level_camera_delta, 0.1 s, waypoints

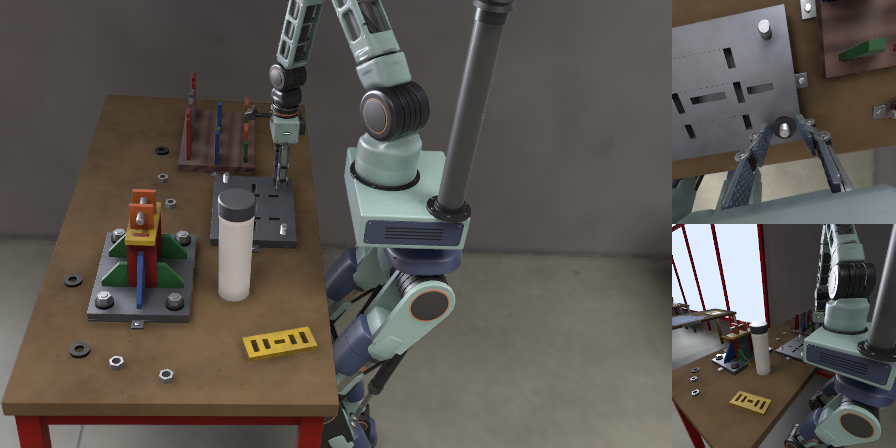R -37 1050 1723, -1 100 1, -17 -1 98, 50. Base. Camera 1839, 6 56 82, 99 -10 0

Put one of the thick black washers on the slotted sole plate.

R501486499500500499497 B500500500
